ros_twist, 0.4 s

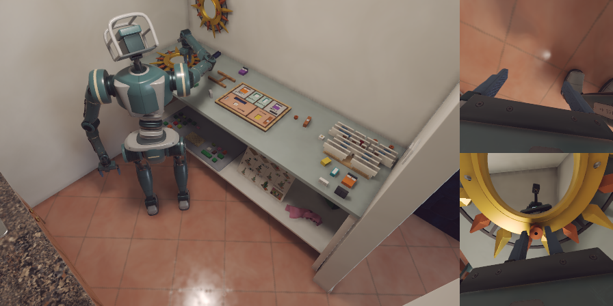R 582 -284 873, 1 0 -100, 70 -71 1, 34. L 95 375 295, -1 1 -100, 0 -100 -1, 110. Base. Camera -1291 -171 1996, 64 -16 -75, -20 -98 4

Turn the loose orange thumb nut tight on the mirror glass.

right_twist: {linear: {x: 0.001, y: 0.000, z: 0.000}, angular: {x: 0.01, y: -0.01, z: 0.39}}
right_gripper: {position: 0.034}
left_twist: {linear: {x: 0.000, y: 0.000, z: 0.000}, angular: {x: 0.00, y: 0.00, z: 0.00}}
left_gripper: {position: 0.110}
cmd_vel: {linear: {x: 0.000, y: 0.000}, angular: {z: 0.000}}
